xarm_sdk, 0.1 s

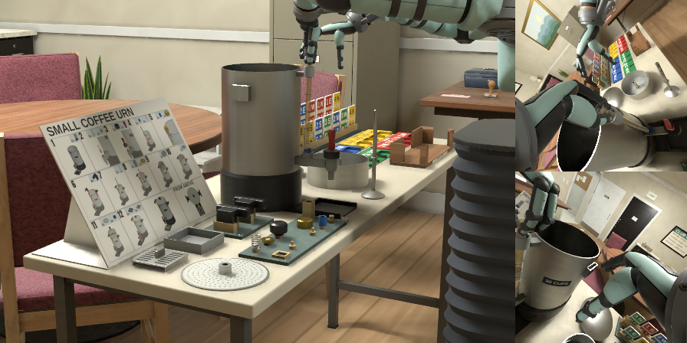R 553 -93 339, 18 31 -93, 95 20 25, 81, tips 13 -10 103, 18 89 104, 3 90 105. L 518 53 356, 4 -2 -100, -45 89 -4, 4, tips 13 -31 104, 21 -48 106, 5 -47 105. Base. Camera -260 1742 548, 46 -85 -24, -88 -48 0
right.set_servo_cartesian([552.6, -93.0, 339.3, 165.0, -14.9, 105.9])
right.set_gripper_position(850)
right.move_thumb(12.6, -10.4, 103.3)
right.move_index(17.8, 89.0, 104.3)
right.move_middle(3.4, 89.6, 105.3)
left.set_servo_cartesian([517.6, 52.6, 356.4, -177.8, 1.6, -153.0])
left.set_gripper_position(43)
left.move_thumb(13.0, -30.5, 104.5)
left.move_index(20.8, -47.6, 105.9)
left.move_middle(5.4, -46.7, 105.5)
base.move(0.0, 0.0, 0.0)

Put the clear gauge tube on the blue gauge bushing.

right.set_servo_cartesian([553.1, -93.0, 338.9, 165.0, -14.9, 105.8])
right.move_thumb(12.6, -10.3, 103.3)
left.set_servo_cartesian([518.1, 53.3, 350.0, -177.9, 1.5, -153.0])
left.set_gripper_position(0)
left.move_thumb(14.0, -37.5, 102.5)
left.move_index(19.8, -42.6, 103.8)
left.move_middle(5.1, -44.0, 104.2)
base.move(0.0, 0.1, 0.0)
